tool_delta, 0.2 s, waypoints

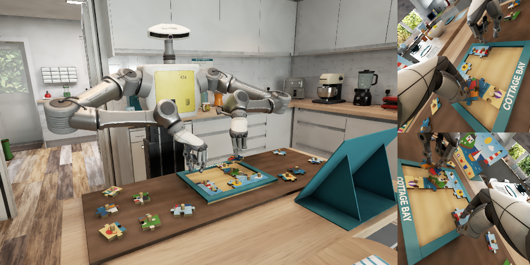R -18 332 801, -1 100 -1, 93 1 -38, 11, tips 15 32 135, 17 69 136, 7 47 80, -10 43 71. L 144 319 912, 2 100 0, 9 0 100, 1, tips 16 -38 135, 17 -62 136, 7 -48 73, -11 -45 65. Base. Camera 412, -1 24 97, 100 3 0

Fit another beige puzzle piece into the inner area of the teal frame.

R435479501500501477500t500500500i500500500m500500500r500500500 L524481503501499457499t501494499i501505498m500500500r500500500 B500500500
